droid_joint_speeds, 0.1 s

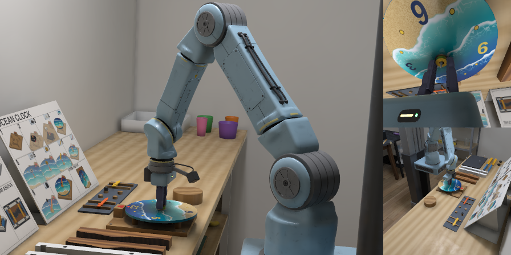R joints 38 35 2 119 -10 30 -38, 413 -264 59, 0 1 -100, 9 100 1, 20. Torso joints 506. Base. Camera 118 1311 534, 14 -98 -17, -99 -15 5

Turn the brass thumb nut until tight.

[-0.45, 0.06, -0.57, -0.09, 0.71, 0.10, 1.50, 1.00, 0.000, 0.000, 0.000, 0.00]
